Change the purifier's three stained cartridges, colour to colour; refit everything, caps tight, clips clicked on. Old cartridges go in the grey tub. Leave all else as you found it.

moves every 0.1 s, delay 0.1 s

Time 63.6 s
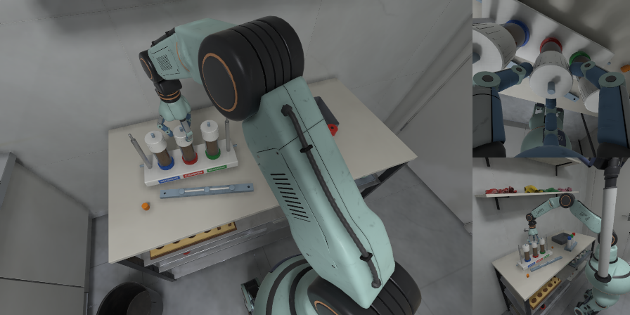C555 R455638369500600500596500530056t500464647i532518647m469517647e507542309 E481555

R500499500500447500500t500518494i478487491m521489491
R500499500500442500500t500516495m521489492
R500499500500441500500
R500499500500442500500i479486492
R500499500499442500500
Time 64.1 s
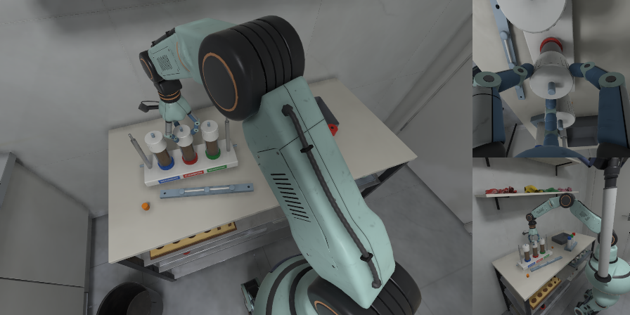C555 R455638369500600500520500598054t500465646i531518646m469517646e507541308 E481555

R500499500499442500500
R500499500500441500500
R500499500500441500500
R500499500500442500500
R500499500500442500500
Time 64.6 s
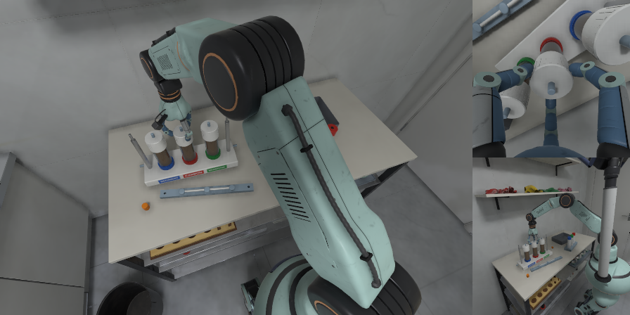C555 R455638369500600500421500561054t500465646i531518646m469517646e507541309 E481555

R500499499500442500500
R500499499500441500500
R500499500500442499500
R500499500500442499500
R500499499500442500500
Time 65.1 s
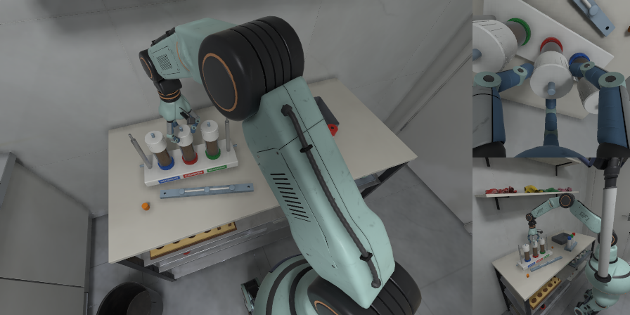C555 R455638369500600500410500457054t500465646i531518646m469517646e507542309 E481555

R500499500500442500500
R501499500500446500500
R501499500500465500500
hold
hold
